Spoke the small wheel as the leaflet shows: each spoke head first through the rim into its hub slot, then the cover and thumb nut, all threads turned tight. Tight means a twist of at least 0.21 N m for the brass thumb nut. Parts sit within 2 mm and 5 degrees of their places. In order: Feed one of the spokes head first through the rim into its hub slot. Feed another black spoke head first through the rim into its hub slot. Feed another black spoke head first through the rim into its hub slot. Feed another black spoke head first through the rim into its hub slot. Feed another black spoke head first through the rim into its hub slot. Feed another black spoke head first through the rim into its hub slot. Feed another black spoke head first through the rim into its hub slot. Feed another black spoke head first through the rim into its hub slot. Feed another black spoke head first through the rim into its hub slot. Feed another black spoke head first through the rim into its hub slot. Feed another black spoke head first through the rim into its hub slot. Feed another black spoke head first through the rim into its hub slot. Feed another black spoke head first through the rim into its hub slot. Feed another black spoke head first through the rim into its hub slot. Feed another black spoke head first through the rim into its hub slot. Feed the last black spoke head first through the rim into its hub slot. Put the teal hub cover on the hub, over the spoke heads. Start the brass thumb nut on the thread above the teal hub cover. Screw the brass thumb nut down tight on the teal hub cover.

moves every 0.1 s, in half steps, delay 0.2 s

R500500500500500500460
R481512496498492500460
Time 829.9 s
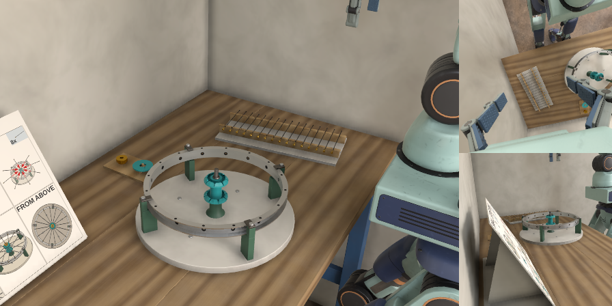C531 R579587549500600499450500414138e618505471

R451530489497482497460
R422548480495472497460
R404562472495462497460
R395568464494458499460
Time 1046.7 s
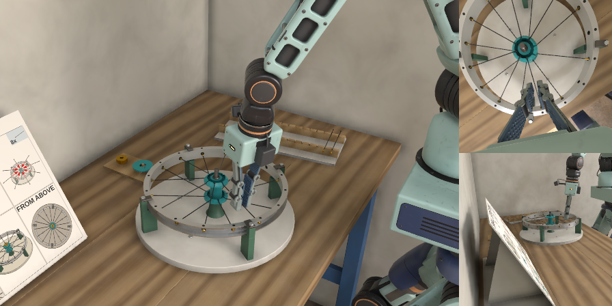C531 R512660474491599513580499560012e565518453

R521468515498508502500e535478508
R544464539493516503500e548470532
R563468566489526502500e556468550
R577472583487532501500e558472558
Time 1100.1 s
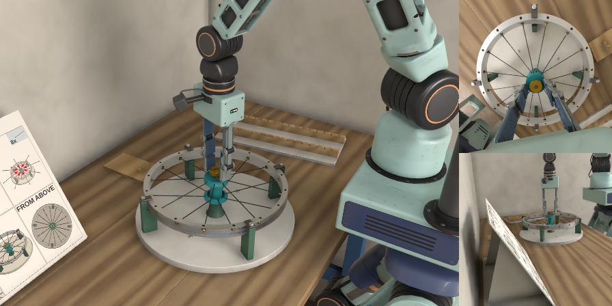C531 R499652491501600501422501562042e543516454

R502498500500392500500
R500498500500394500500
R500500500498392498500e505496522
R500500500498392498500
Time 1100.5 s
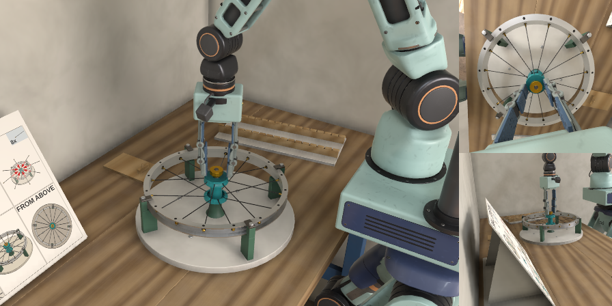C531 R499652491501600501401501485042e546514462

R500500500500392500500
R500500500500394500500
R500500500498394500500
R500500500498396500500
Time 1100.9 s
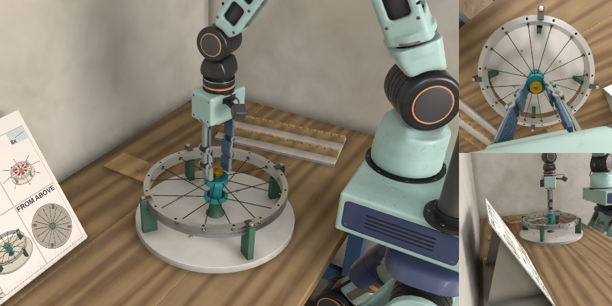C531 R499652491501600501445501416042e547513467

R500500502500392500500
R500500500500392500500
R500500500500392498500
R500500500500392498500
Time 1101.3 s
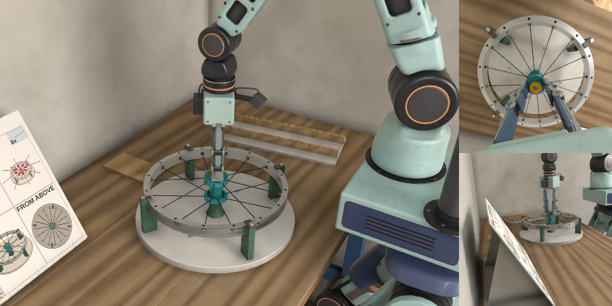C531 R499652491501600500523500403042e549513473

R500500500500392500500e504500517
R500500500498394500500
R500500500498392500500
R500500500500394500500
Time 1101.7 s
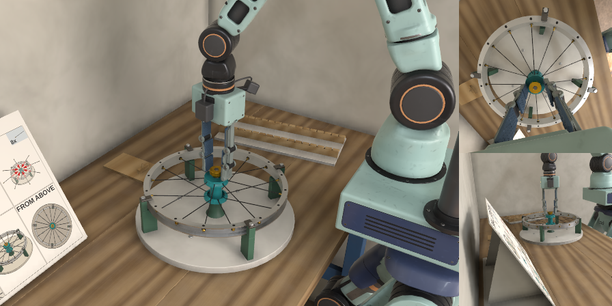C531 R499652491501600501588499452042e550513477

R500500500500392500500
R500500500500392500500
R500500500500396500500
R500500500500410500500
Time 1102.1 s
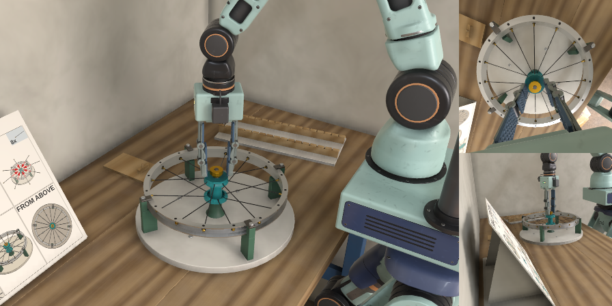C531 R499652492501600501598499522042e551513481

R500500500498428500500e504502511
R500500500498458500500
R500500500500486500500
hold
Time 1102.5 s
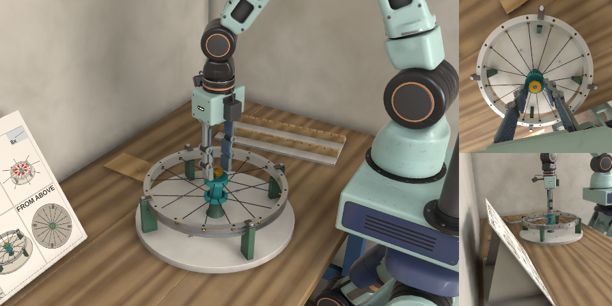C531 R499652492501600500565499576042e552514485

hold
R500500500500500500460
R500500500500500500460
R500500500500500500460
hold
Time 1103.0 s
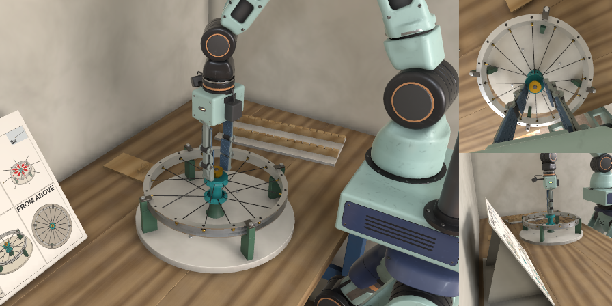C531 R499652492501600500564499576041e552514485

hold
hold
hold
hold
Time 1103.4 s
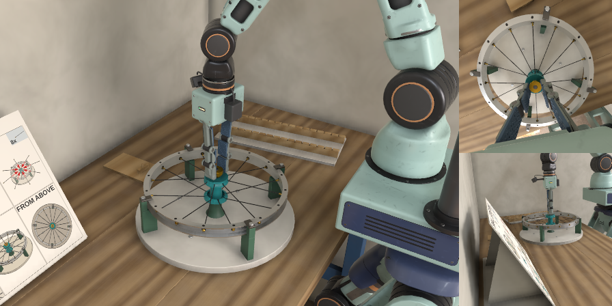C531 R499652491501600500564499576027e552514485

R502500500500532500500
R502500500500564500500
R502500500500588500500
R502500502500600500500
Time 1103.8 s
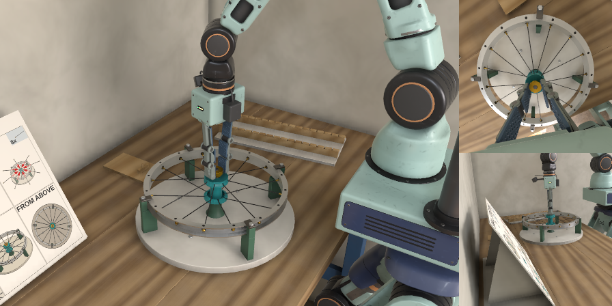C531 R499652491501600500581499559027e552513484

R502500502500608500500
R502500502502610500500
R502500502502610500500
R503500503500610500500
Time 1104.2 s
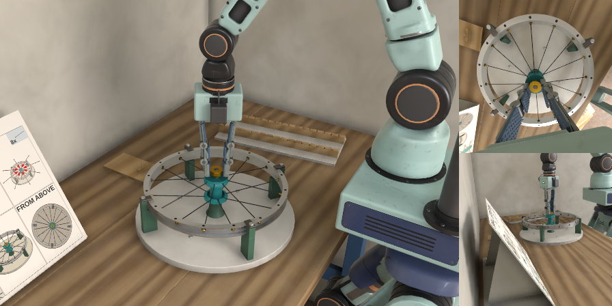C531 R498652491501600500599499484027e551513479

R504500501500610500500
R504500501500610500500
R504500501500610500500
R504500501502608500500
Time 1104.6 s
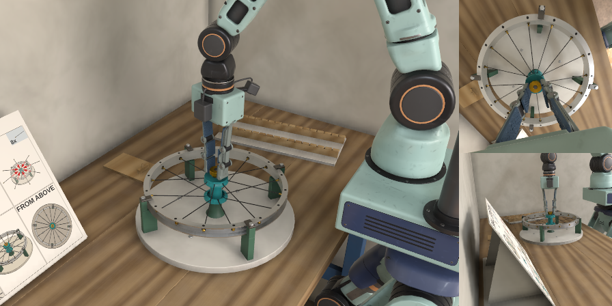C531 R498652491501600500555500417027e549513475

R504500501500610500500
R504500501500610500500
R504500499502608498500
R504500499500608498500
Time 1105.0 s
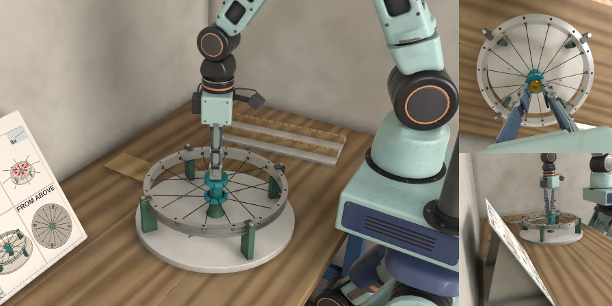C531 R498652491500600500486500401027e548513471

R504500499500610500500e491504467
R504500499502608500500
R504500499502608500500
R504500499500610500500
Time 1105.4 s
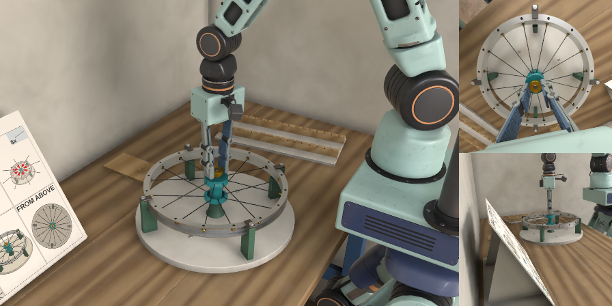C531 R498652491501600500418501442027e547514466

R502500498500608500500
R502500498500612500500
R502500498500610500500
R502500498500610500500
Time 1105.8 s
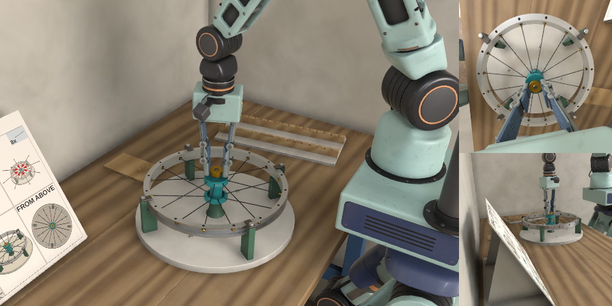C531 R498652491501600500402501520027e545515459

R502500498502608500500
R502500498502606500500
R500500498502594500500
R500500498502574500500
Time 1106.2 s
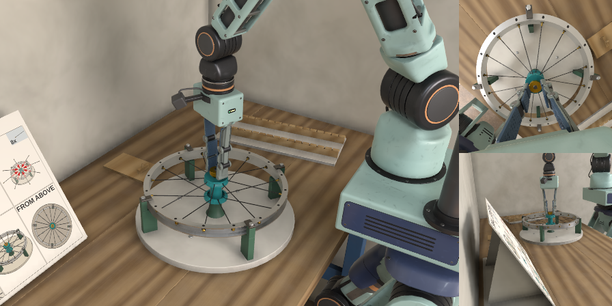C531 R498652491501600500458500591027e542518450

R500500500502542500500
R500500500502514500500
hold
hold
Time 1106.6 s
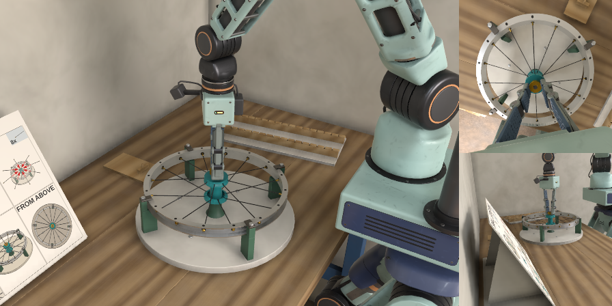C531 R498652491501600500492500600027e540520447

R500500500502500500515
hold
hold
hold
hold
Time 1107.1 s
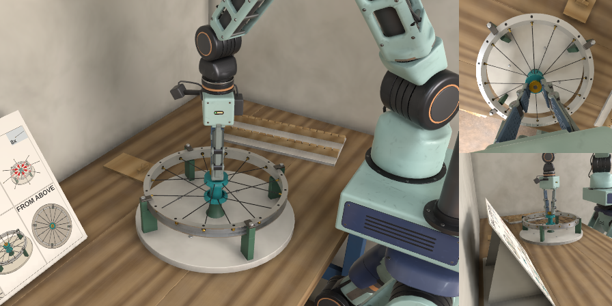C531 R498652491501600500492500600034e540520447

hold
R500500500500482500500
R500500500500454500500
R502500500498426500500e507490522
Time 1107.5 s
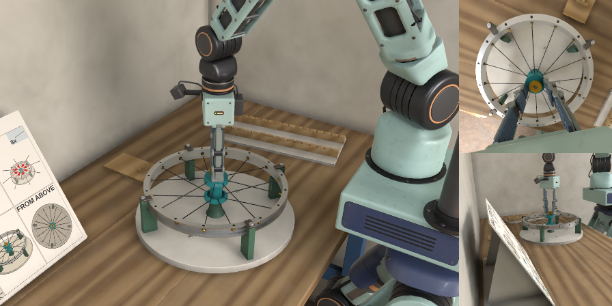C531 R498652491501600501487499599042e541519447

R500500500498406500500
R500500500500398500500
R500500500500394500500
R500498500500392500500
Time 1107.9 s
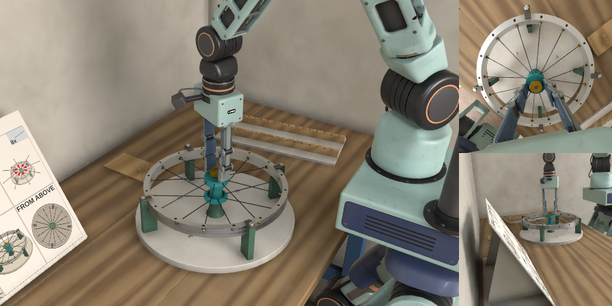C531 R499652491501600501428500570042e543517453

R500498500498394498500
R500500500498394498500
R500502500500394500500
R500500500500392500500
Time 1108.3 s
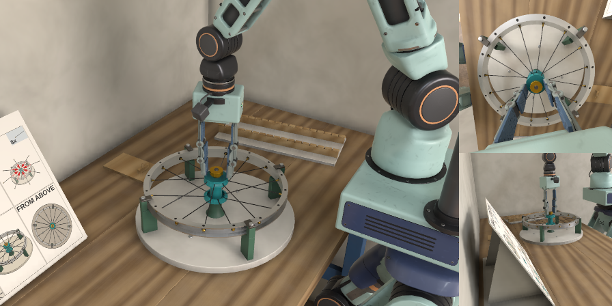C531 R499652491501600500400501505042e545515459

R500498500498392500500
R500500500498394500500
R500500500500392500500
R500500500500392500500
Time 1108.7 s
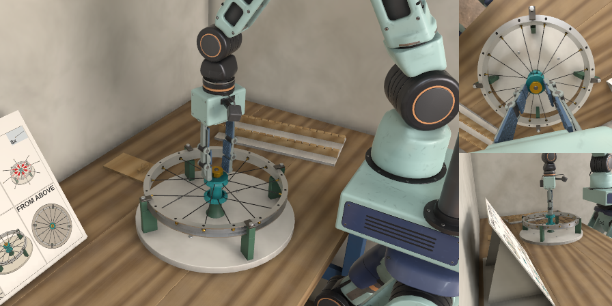C531 R499652491501600500436501423042e547514467

R500500500500392498500
R500500500500394498500e503500515
R500500500498394500500
R500500500498394500500
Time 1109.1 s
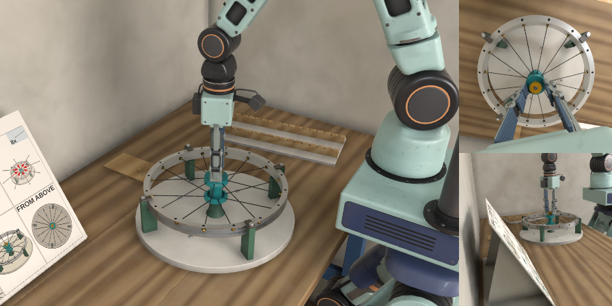C531 R499652491501600501514501401042e549513472

R500500502500392500500
R500500500500394500500
R500500500500394500500
R500500500500392500500
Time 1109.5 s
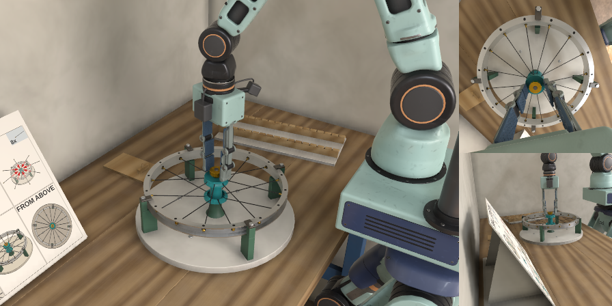C531 R499652491501600501582500443042e550513477

R500500500500394500500
R502500500500394500500
R502500500498394500500e504502517
R500500500500402498500
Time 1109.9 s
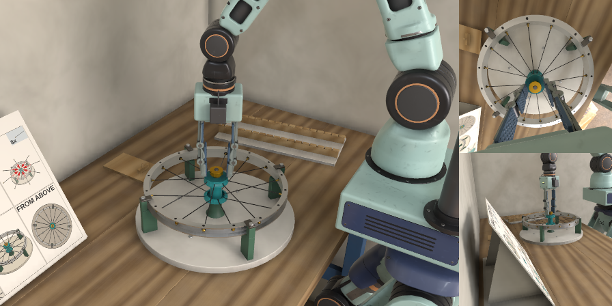C531 R499652492501600501599499511042e551513481

R498500500500416500500
R500500500500442500500
R500500500500474500500
R500500498500494500500
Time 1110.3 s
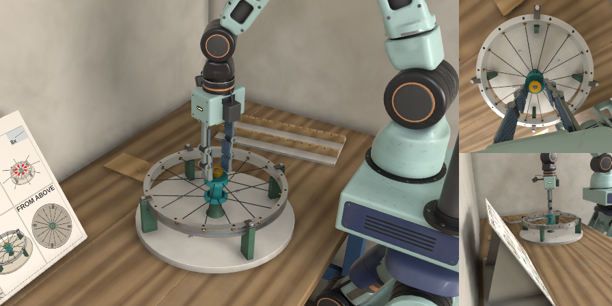C531 R499652492501600501569499572042e552514485

hold
hold
R498500500500502500460
R498500500500500500460
R500500500500500500460
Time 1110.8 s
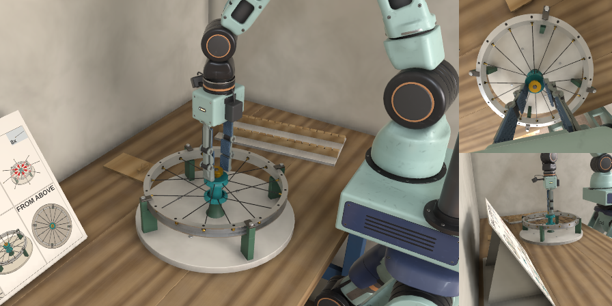C531 R499652492501600501565499576042e552514485

R502500500500500500464
hold
hold
hold
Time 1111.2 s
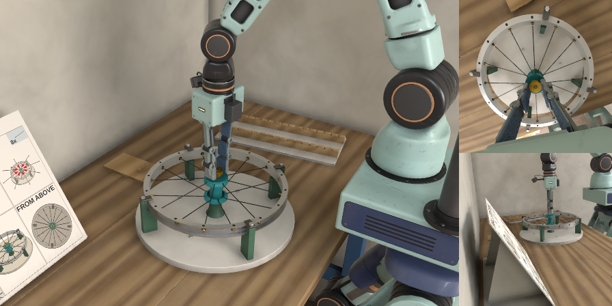C531 R499652491501600501564499576027e552514485

hold
R500500500500532500500
R500500502500564500500
R502500502500586500500
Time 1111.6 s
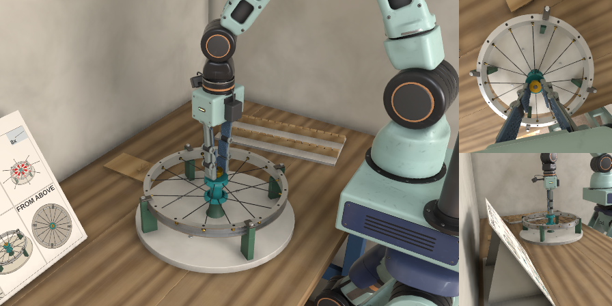C531 R499652491501600501567499574027e552514485

R502500502500600500500
R502500502500606500500
R502500502500608500500
R502500502502606500500
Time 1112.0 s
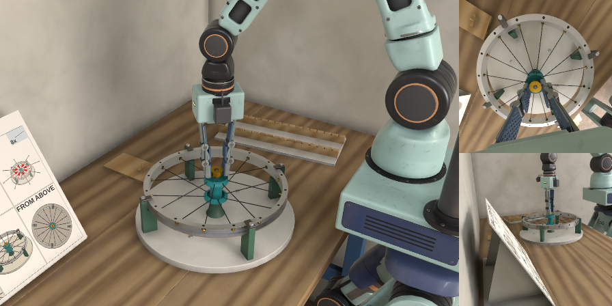C531 R498652491501600500600499504027e551513481

R504500501502608500500
R504500501502610500500
R504500501502610500500
R504500501502608500500
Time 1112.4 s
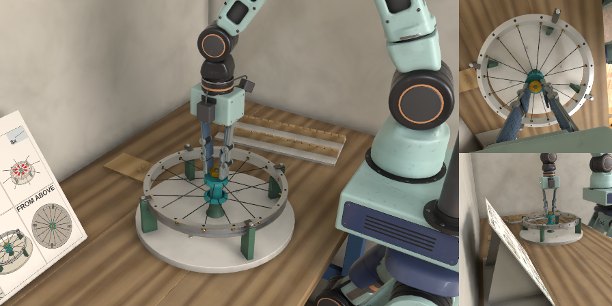C531 R498652491501600500571499430027e549513476

R504500501502608500500
R504500501502606500500
R504500499502610500500
R504500499502608500500
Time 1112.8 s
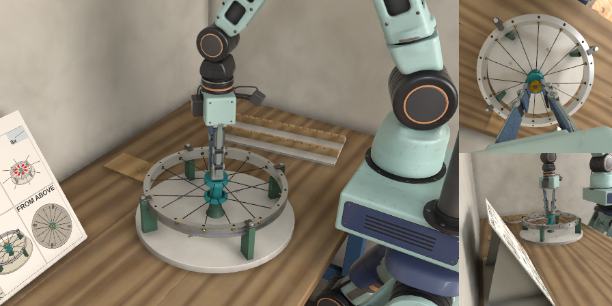C531 R498652491501600500497500400027e548513471

R504500499502608500500e491504467
R504500499500610500500
R504500499500606500500
R504500499500606500500
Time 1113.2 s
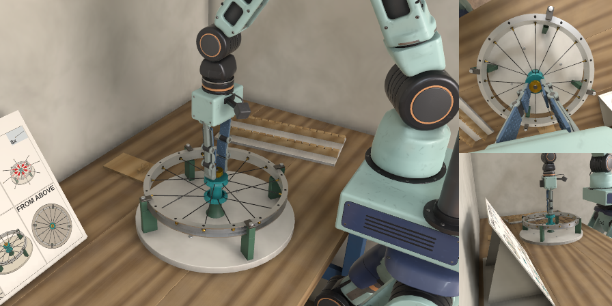C531 R498652491501600500424500435027e546514465

R503500497500608500500
R503500497500608500500
R503500497502608500500
R503500497502608500500
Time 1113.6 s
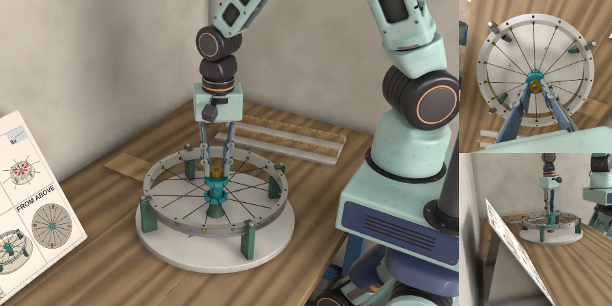C531 R498652491501600500400501500027e545515461

R502500498500610500500
R502500498500610500500e487514458
R500500498502604500500
R500500498502592500500
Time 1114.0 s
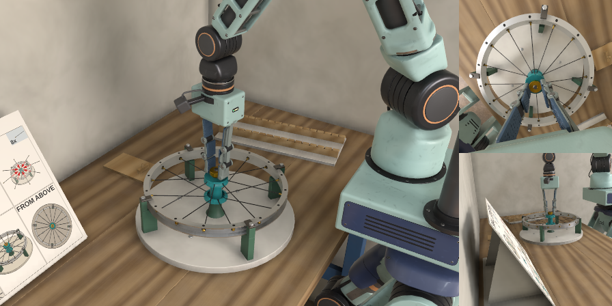C531 R498652491501600500441501581027e542518452

R500500498502572500500
R500500498502542500500
hold
hold
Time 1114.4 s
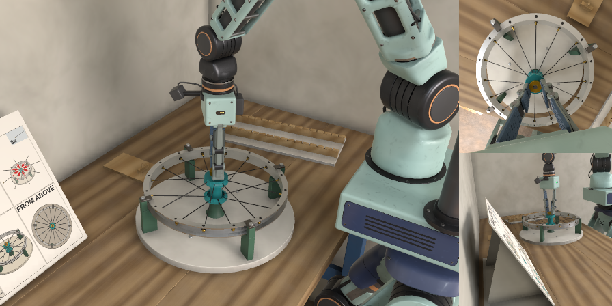C531 R498652491501600500491500600027e540520446

R500500500502500500515
hold
hold
hold
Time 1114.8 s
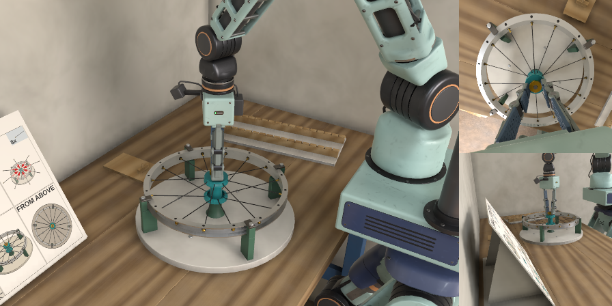C531 R498652491501600500493500600035e540520446

R500500500500494500500
R500500500500468500500
R500500500500438500500
R500500500500414500500
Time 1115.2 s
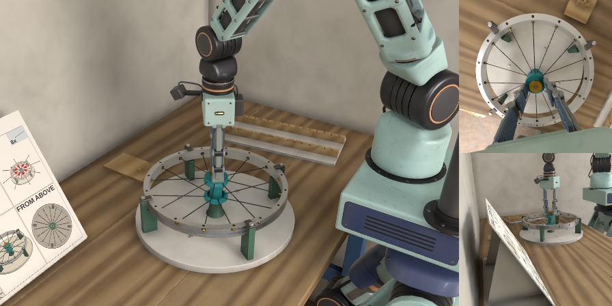C531 R498652491501600501482500598042e541520447

R500500500498400500500
R500500500498394498500
R500500500500392500500
R500498500500394500500
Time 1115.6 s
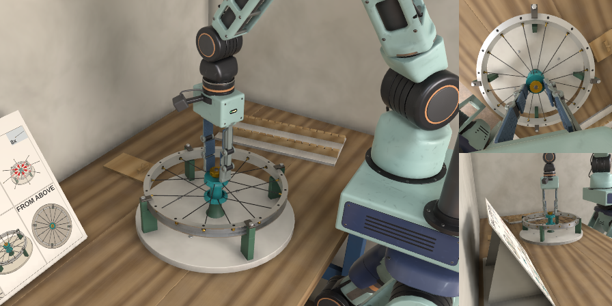C531 R499653491501600500421501562042e543517454

R500498500498394500500
R498500500498394500500
R500500500500394498500
R502500500500394498500
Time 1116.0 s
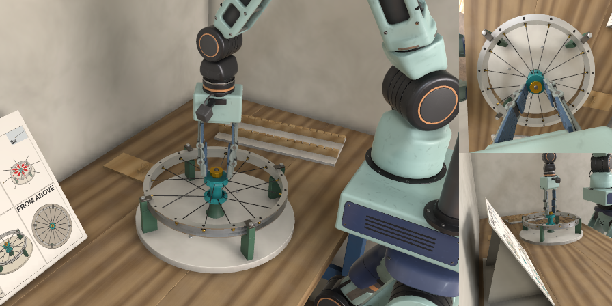C531 R499652491501600500400501494042e545515460

R500500500498392500500
R500500500498396500500e506496520
R500500500500392500500
R500500500500392500500
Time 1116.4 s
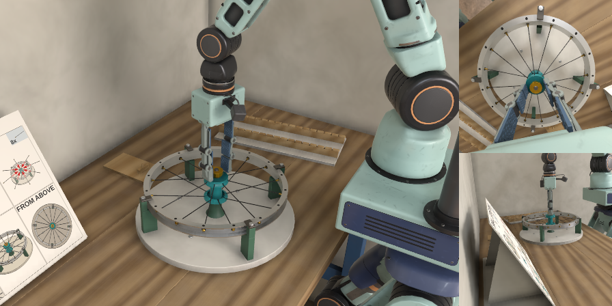C531 R499652491501600500445501417042e547514467

R500500500498392500500
R500500500498394498500
R500500500500394498500
R500500500500396500500
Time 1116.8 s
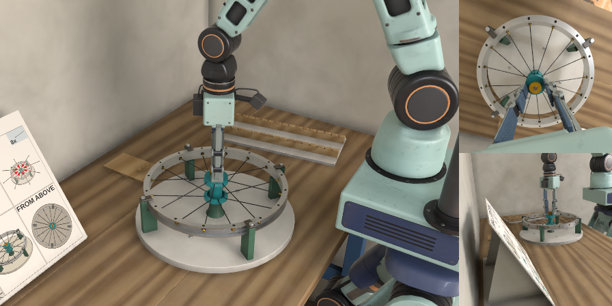C531 R499652491501600500514500401042e548513471

R500500500500394500500
R500500500500392500500
R500500500498392500500
R502500500498392500500e506500518
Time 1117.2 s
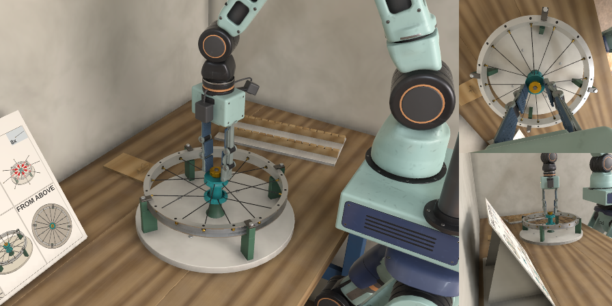C531 R499652491501600501587500451042e550513478

R500500500500394500500
R500500500500394500500
R500500500500396500500
R500500500500410500500
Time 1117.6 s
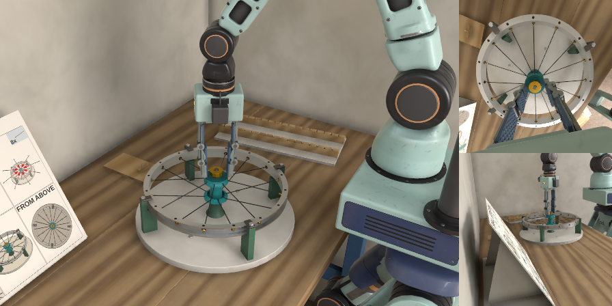C531 R499652491501600501595499532042e551513482

R500500500500424500500
R500500500498458500500
R500500500
R500500500500500500500
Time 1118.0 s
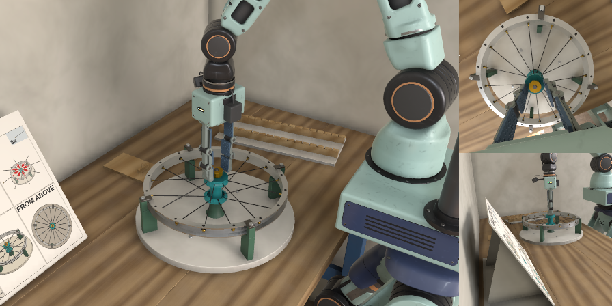C531 R499652492501600501566499575042e552514485

hold
R500500500500500500460
R500500500500500500460
R500500500500500500460
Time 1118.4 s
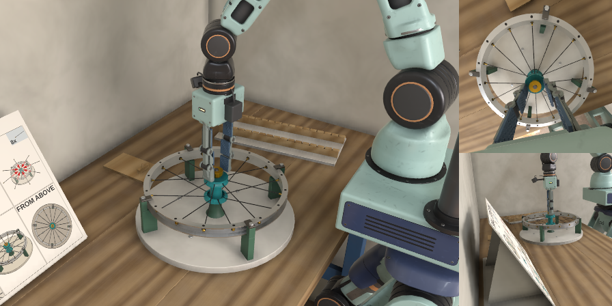C531 R499652492501600500565499576040e552514486

hold
hold
hold
hold
